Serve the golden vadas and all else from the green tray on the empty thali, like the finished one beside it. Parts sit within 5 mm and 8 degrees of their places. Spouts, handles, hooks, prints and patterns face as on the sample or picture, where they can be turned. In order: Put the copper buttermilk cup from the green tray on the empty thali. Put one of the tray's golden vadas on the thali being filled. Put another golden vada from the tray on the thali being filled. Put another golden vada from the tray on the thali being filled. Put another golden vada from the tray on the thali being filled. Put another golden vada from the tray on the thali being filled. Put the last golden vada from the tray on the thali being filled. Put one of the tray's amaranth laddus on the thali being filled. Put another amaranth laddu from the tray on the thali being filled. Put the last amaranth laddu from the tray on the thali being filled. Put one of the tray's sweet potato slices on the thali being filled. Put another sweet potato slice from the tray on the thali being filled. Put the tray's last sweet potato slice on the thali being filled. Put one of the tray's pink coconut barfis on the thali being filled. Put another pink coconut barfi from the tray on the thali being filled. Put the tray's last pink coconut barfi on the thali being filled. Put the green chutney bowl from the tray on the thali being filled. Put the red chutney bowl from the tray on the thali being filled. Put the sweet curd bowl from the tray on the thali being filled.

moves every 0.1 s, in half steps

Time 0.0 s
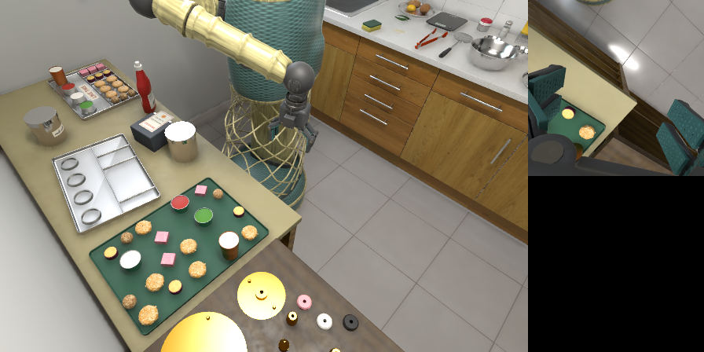C548 R522676451500600500591500458112e416585501

hold
B500500503
B500500509
B500500518
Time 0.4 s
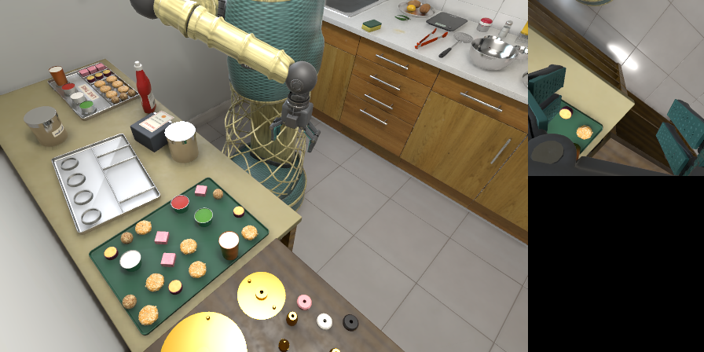C548 R524676452500600500591500460112e418585500

B500500528
R503500501 B500500537
B500500544
R503500501 B500500552
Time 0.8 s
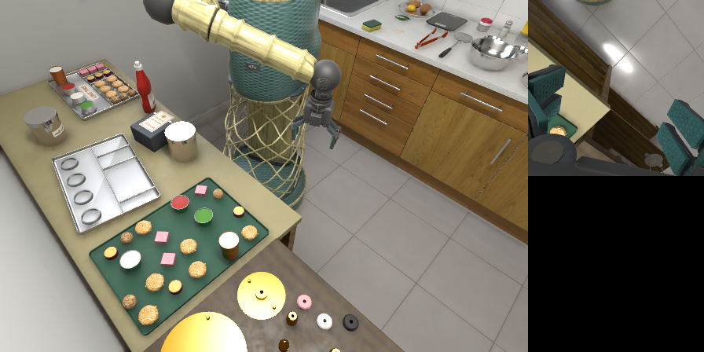C548 R543676455500600500596500471112e430585491

B500500559
B500500565
R503500501 B500500569
B500500575
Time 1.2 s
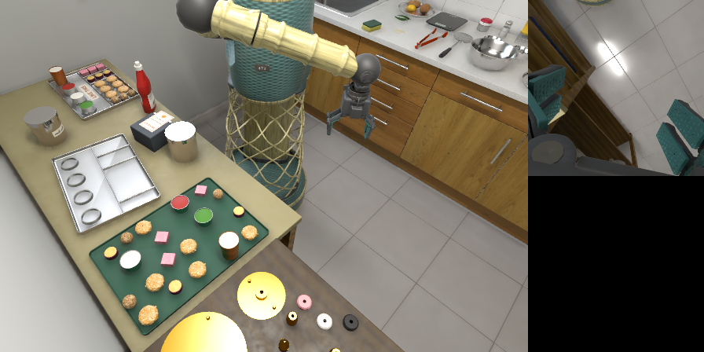C548 R573676467500600500600500491112e454585479

B500500577
B500500579
B500500579
B500500580
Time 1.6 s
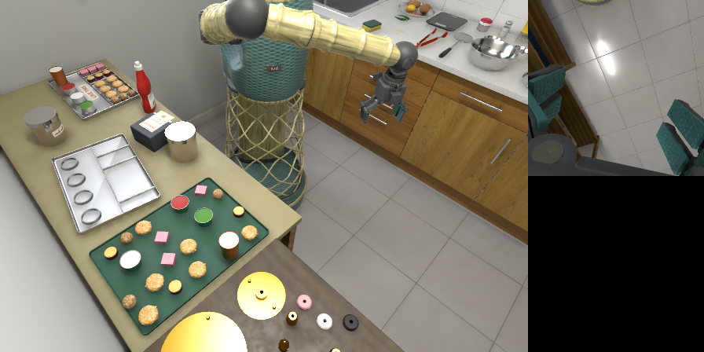C548 R602676485500600500599500512112e486585471

B500500579
B500500577
B500500574
B500500569
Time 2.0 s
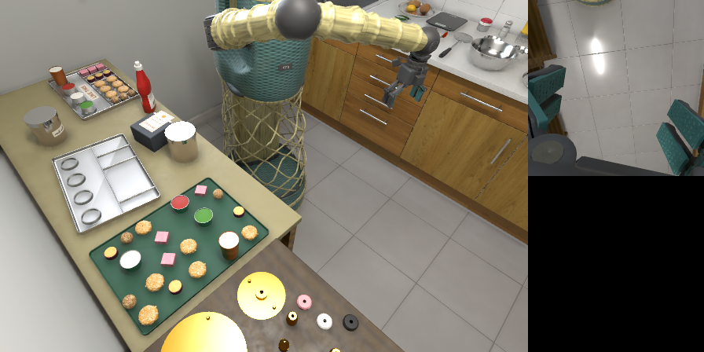C548 R630676515500600500593500538112e518585471

B500500565
B500500557
B500500551
B500500544
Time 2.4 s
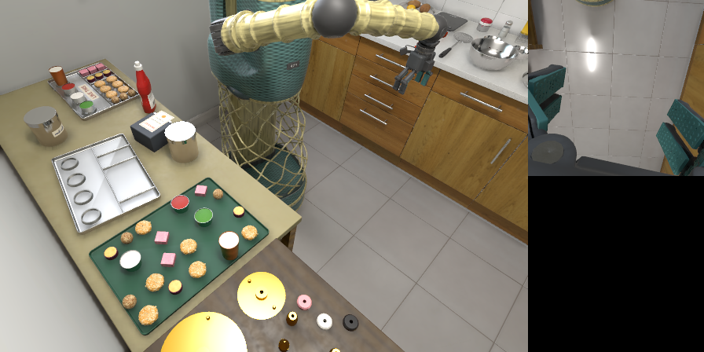C548 R644676538500600500585500553112e543585476

R499500497 B500500535
B500500526
B500500517
R498498499 B500500508
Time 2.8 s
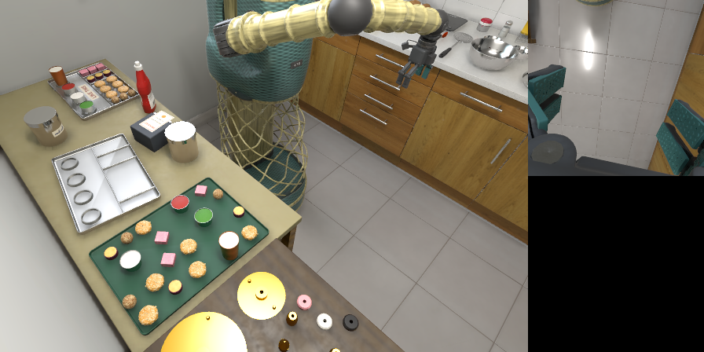C548 R648676547500600500581500559112e554585479

B503500502
B510500500
B520500500
B529500500
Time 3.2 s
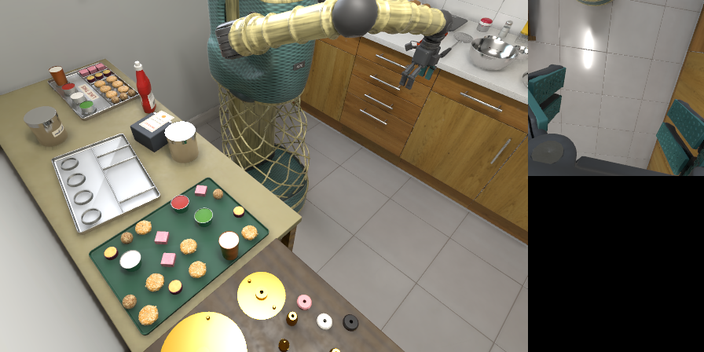C548 R652675543500600500581500559112e557585476

B537500499
B544500499
B551500500
R501502498 B556500500
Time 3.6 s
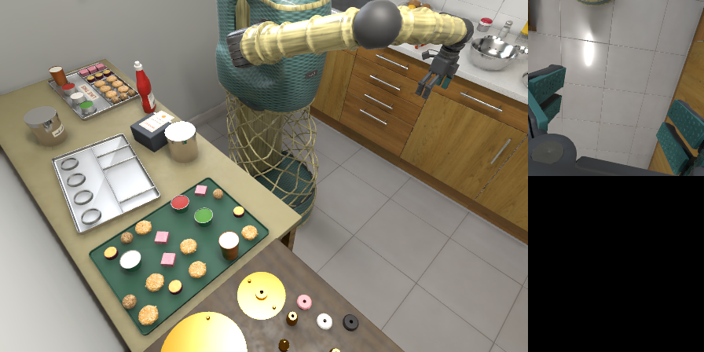C548 R664675526500600500581500559112e568585460

B561500500
B564500500
B566500500
B566500500
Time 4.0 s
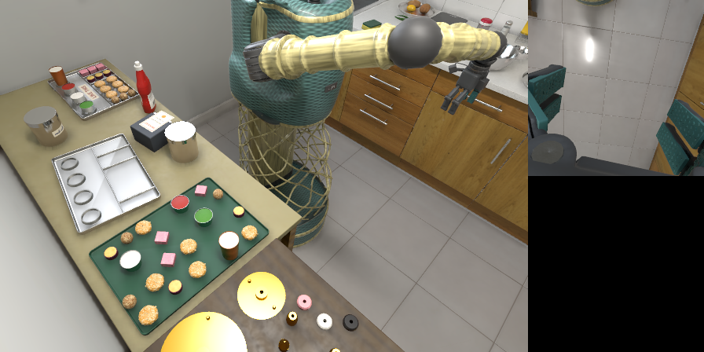C548 R680676503500600500581500559112e584585438

B565500500
B562500500
B558500500
B553500500
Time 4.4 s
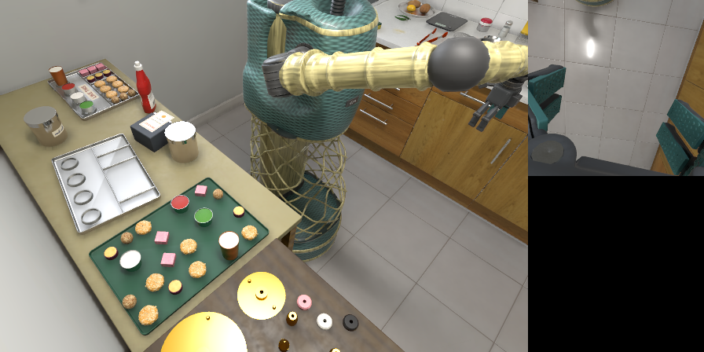C548 R696676481500600500581500559112e600585416

B547500500
B539500500
B531500500
B523500500
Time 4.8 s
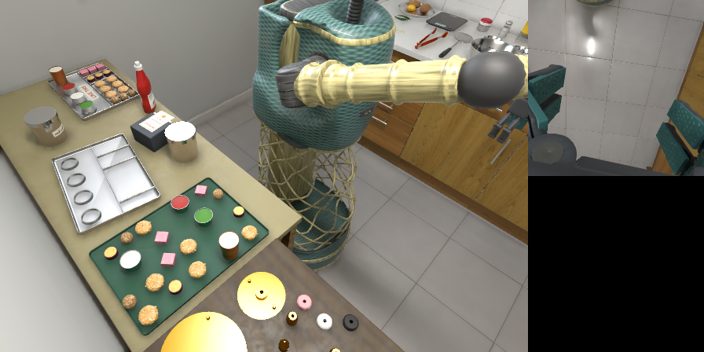C548 R706676468500600500581500559112e611585401

B514500500
B505500499
B500500495
B499500488
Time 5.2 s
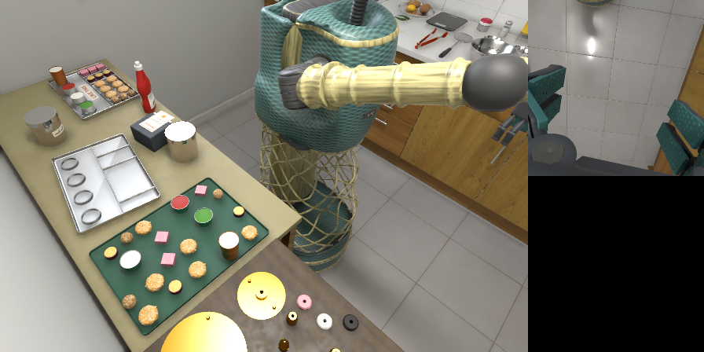C548 R706676465500600500581500558112e612585398

B499500480
R500500496 B500500473
B500500465
B499500459
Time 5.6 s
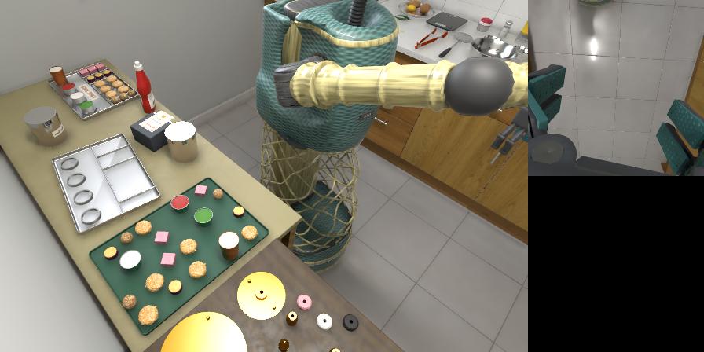C548 R700676452500600500586500550112e602585394

R498500499 B499500452
B500500446
B500500441
B500500436
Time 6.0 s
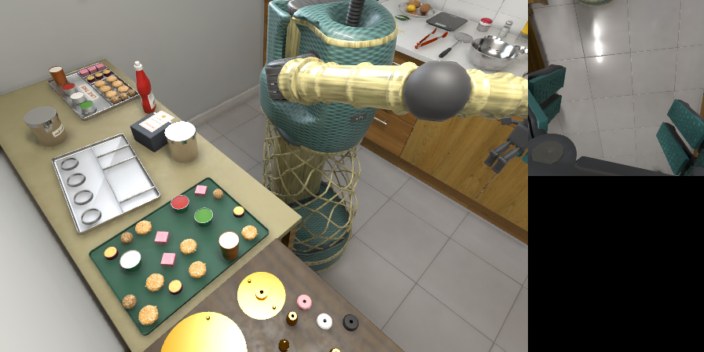C548 R685676429500600500594500535112e580585390

B500500431
R498498500 B500500427
B500500424
B500500421
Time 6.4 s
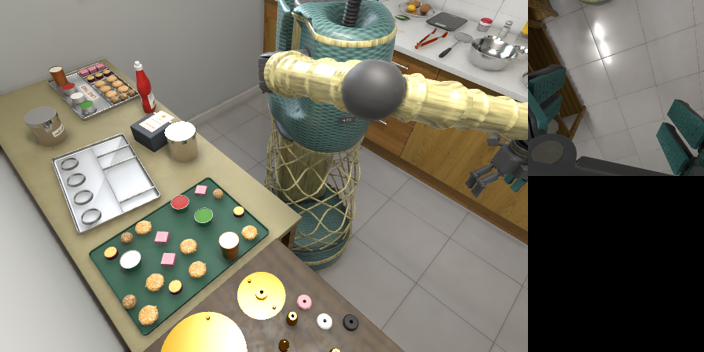C548 R660676404500600500599500513112e549585389

B500500420
R500500502 B500500417
B500500417
B500500418
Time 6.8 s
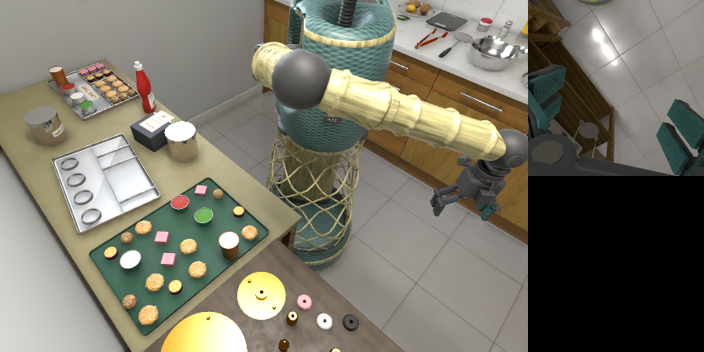C548 R631676385500600500600500491112e515585396

B500500419
B500500420
B500500423
B500500425
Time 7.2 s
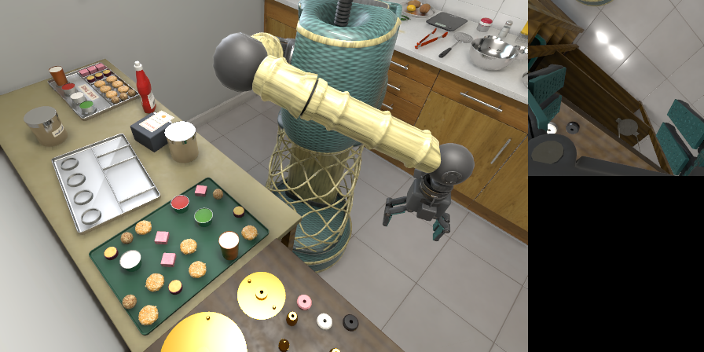C548 R590676372500600500593500464112e485585412

B500500428
B500500433
B500500438
B500500443
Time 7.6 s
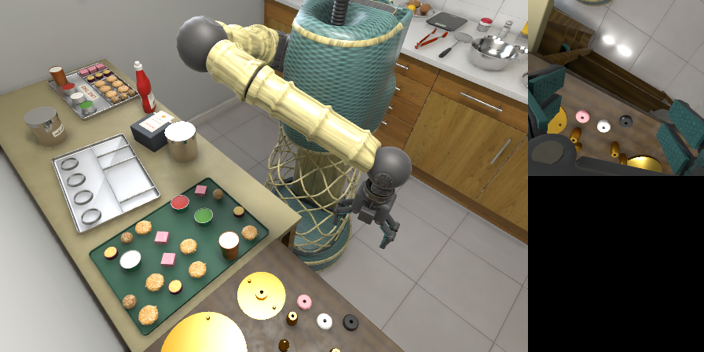C548 R559676369500600500584500446112e463585430

R503500500 B500500450
B500500456
B500500463
B500500469
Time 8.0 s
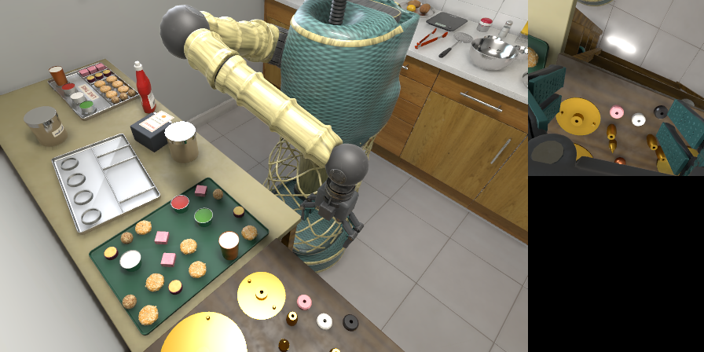C548 R539676371500600500577500436112e451585444

B500500476
B500500484
R504500498 B500500492
hold
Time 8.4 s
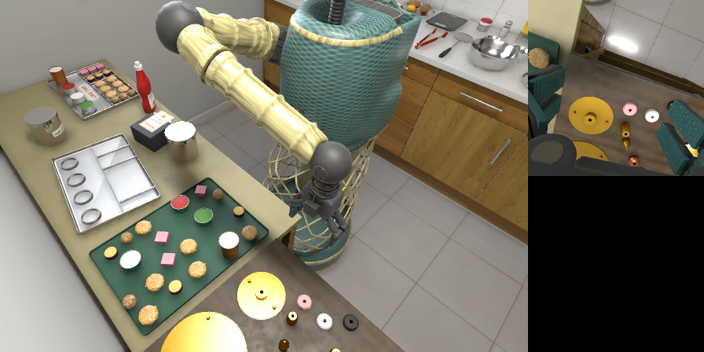C548 R533676372500600500574500433112e447585450

hold
hold
hold
E491500
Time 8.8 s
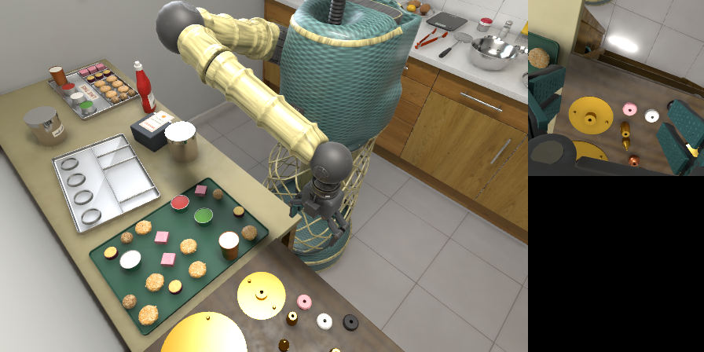C548 R533676372500600500574500433112e447585450

E468500
E440500
E422500
E426500
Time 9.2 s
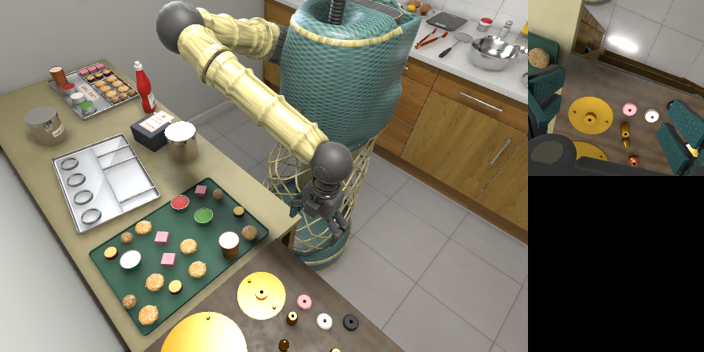C548 R533676372500600500574500433112e447585450

E450500
hold
hold
hold
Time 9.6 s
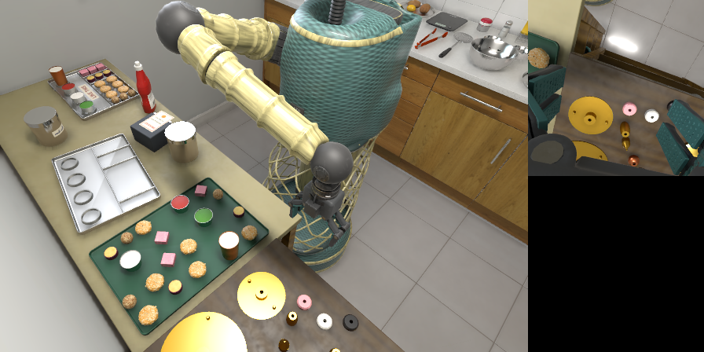C548 R533676372500600500574500433112e447585450

hold
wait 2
R471498511500504500500
R441498521500506500500
R420496528500508500500
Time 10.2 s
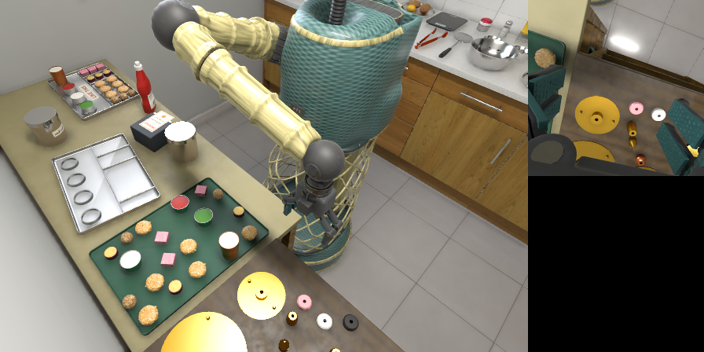C548 R527676374500600500572500431112e442585454

R410496531500508500500
R408496530500508500500
R410496531502508501500
R410494531502508501500e445492559
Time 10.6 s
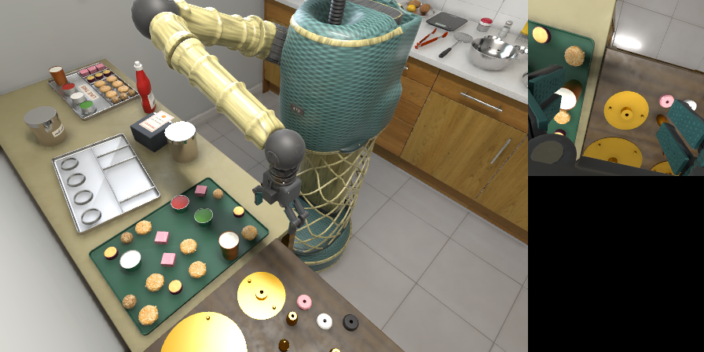C548 R507675381500600500568500427112e428584466

R408494530500508500500e446494561
R407496532500508500500e447498564
R408496530502508501500
R410496531502508501500
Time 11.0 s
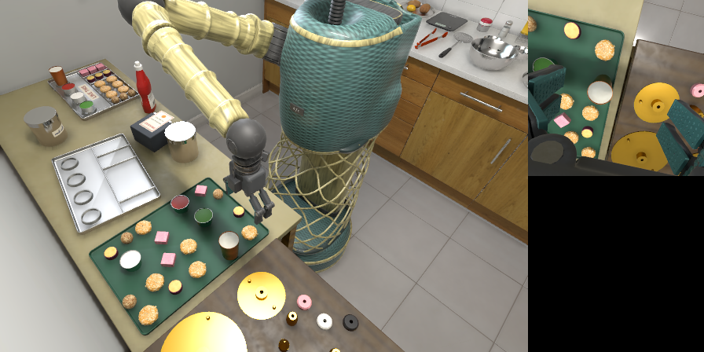C548 R487674387500600500563499423112e416584480

R411496529500508500500
R415494529500508500500
R425496526501506503500
R444498518501504503500
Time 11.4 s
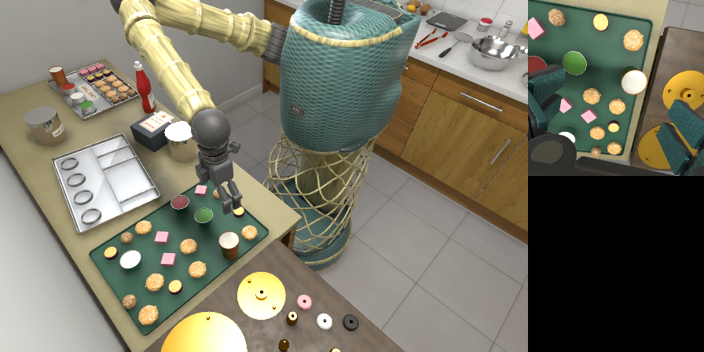C548 R468673394500600499559499419112e407585493

R464498512502504501500
R480498508
hold
hold
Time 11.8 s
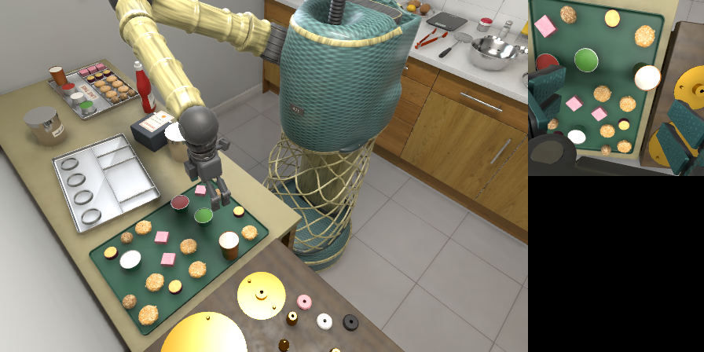C548 R463673396500600500558500418112e404585497

hold
R500500500
R500500500
R500500500
